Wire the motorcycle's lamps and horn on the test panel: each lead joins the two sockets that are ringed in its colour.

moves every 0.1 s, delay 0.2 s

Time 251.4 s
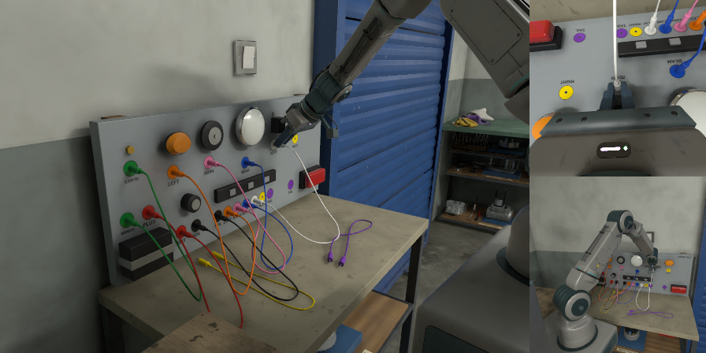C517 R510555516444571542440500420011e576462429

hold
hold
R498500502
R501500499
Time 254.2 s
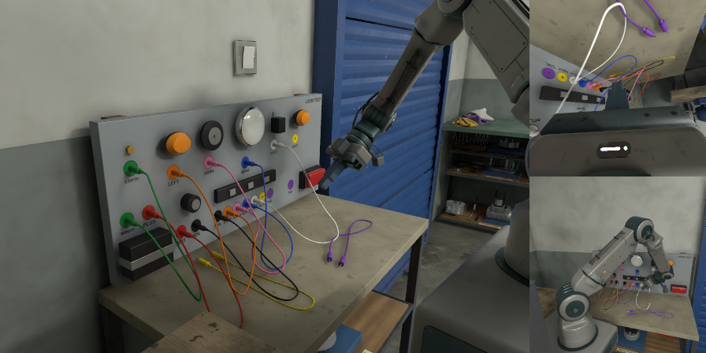C517 R537577475440571462554501416000e596471443

R518528470500468500500e472518508
R517527470500470500500e462516503
R515523475500474500500e464513500
R512517482500480500500e472510499
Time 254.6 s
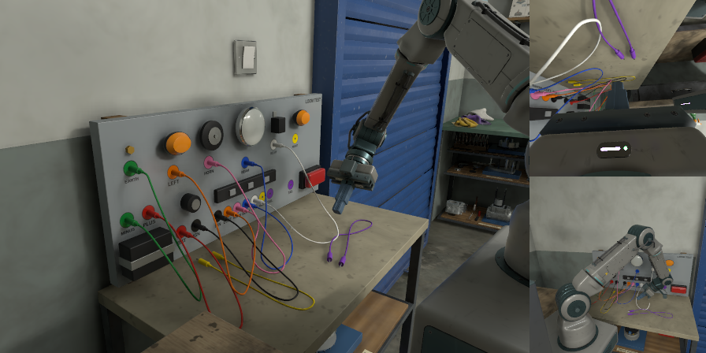C517 R545589463463571440586501449000e585479446

R507509490500489499500
hold
hold
hold
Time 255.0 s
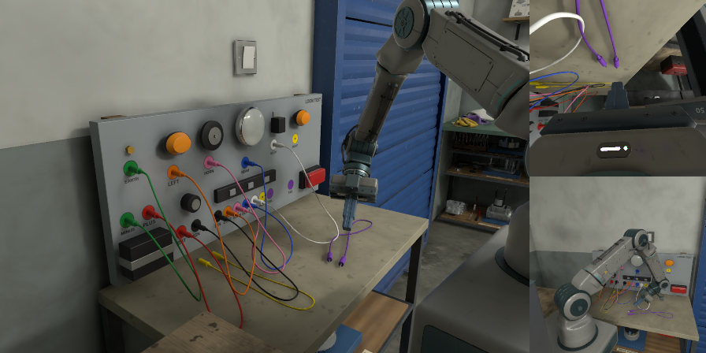C517 R548594458476571434594500466000e578482446

R498507496e493503499
R496514491501501500500e487506498
R495520487e488508500
R495522487500502500500e493510503
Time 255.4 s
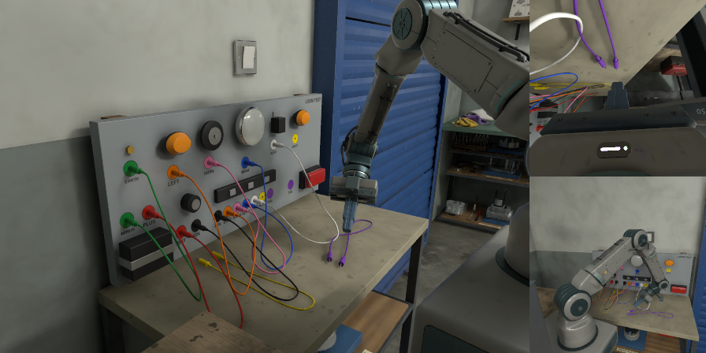C517 R548596456475571434594500465000e575483446

R496520488
R496516490500502500519
R498510494
R500507498
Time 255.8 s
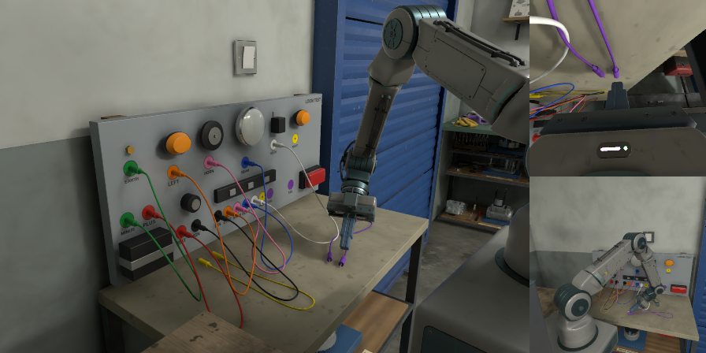C517 R546605451474571435593500463003e573487447

R500506500
R500507500
R500509500
R500510500
